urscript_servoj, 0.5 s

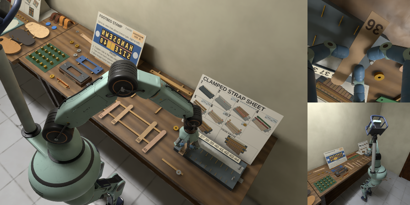R joints 48 38 91 9 45 -144, 352 -408 886, 1 1 -100, 0 100 1, 29, tips 0 -25 133, 19 11 132, -18 11 132. Torso joints 268. Base. Camera -191 -637 1954, 48 39 -79, 63 -77 0
servoj([0.8348, 0.6717, 1.5919, 0.1627, 0.7887, -2.5164])
rq_move(202)
set_thumb([0.000, -0.025, 0.133])
set_index([0.019, 0.011, 0.132])
set_middle([-0.018, 0.011, 0.132])
set_torso([0.268])
set_base([0.000, 0.000, 0.0000])

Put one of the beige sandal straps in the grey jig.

servoj([0.8288, 0.7190, 1.6116, 0.1748, 0.7132, -2.5184])
rq_move(229)
set_thumb([0.000, -0.022, 0.132])
set_index([0.017, 0.010, 0.130])
set_middle([-0.016, 0.009, 0.131])
